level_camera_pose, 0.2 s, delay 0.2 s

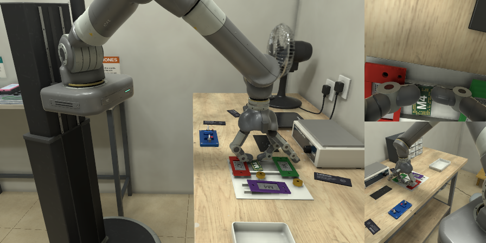R 227 440 764, 3 100 0, 99 -3 10, 12, tips 0 -18 158, 30 119 162, 0 17 161, -30 119 162. Camera 459, 0 38 93, 100 1 0
R557610441503600500599497510012t500500500i500500500m500500500r500500500

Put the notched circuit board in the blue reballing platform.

R557609441503600500599497510000t500502499i500489508m500496498r500492506
